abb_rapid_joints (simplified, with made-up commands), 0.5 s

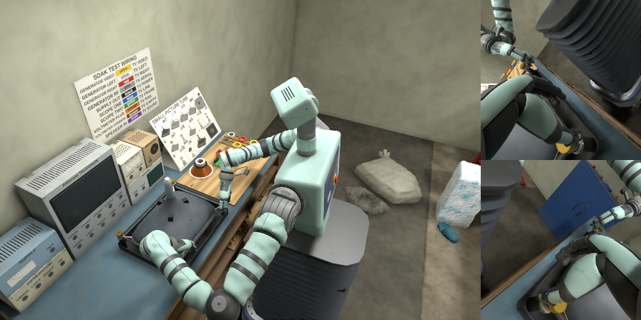R joints 52 22 -50 115 93 -95 13, 329 63 875, 1 0 -100, -16 99 0, 51, tips 14 6 105, 20 71 106, 6 70 106. L joints 10 73 -4 109 142 -105 -48, 344 351 876, 0 0 -100, 22 97 0, 50, tips 12 -8 104, 20 -70 105, 5 -71 105. Torso joints 224. Base. Camera -99 873 1868, 32 -71 -63, -91 -41 0
T_ROB_R: MoveAbsJ [52.3,22.2,-50.0,115.5,92.5,-95.1,12.6], v10, fine, tool0;
T_ROB_R: g_MoveTo 51.4;
T_ROB_R: Set_thumb [14.1,6.5,104.8];
T_ROB_R: Set_index [19.9,70.7,105.6];
T_ROB_R: Set_middle [5.7,70.3,105.7];
T_ROB_L: MoveAbsJ [10.0,73.1,-4.0,109.3,142.2,-104.6,-47.7], v10, fine, tool0;
T_ROB_L: g_MoveTo 49.8;
T_ROB_L: Set_thumb [12.2,-8.2,104.2];
T_ROB_L: Set_index [19.6,-70.3,105.4];
T_ROB_L: Set_middle [4.9,-70.9,105.4];
Set_torso [224.0];
Set_base [0.0,0.0,0.0];

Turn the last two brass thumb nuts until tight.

T_ROB_R: MoveAbsJ [54.0,21.2,-47.1,108.3,95.5,-95.2,6.7], v80, fine, tool0;
T_ROB_R: g_MoveTo 49.7;
T_ROB_R: Set_thumb [13.2,8.6,104.9];
T_ROB_R: Set_index [19.9,70.4,105.5];
T_ROB_R: Set_middle [5.7,69.6,105.7];
T_ROB_L: MoveAbsJ [19.0,70.9,-10.1,104.3,142.2,-106.7,-45.7], v80, fine, tool0;
T_ROB_L: g_MoveTo 50.4;
T_ROB_L: Set_thumb [10.6,-8.4,104.2];
T_ROB_L: Set_middle [4.9,-70.3,105.4];
Set_torso [222.9];
Set_base [-0.1,0.2,0.0];
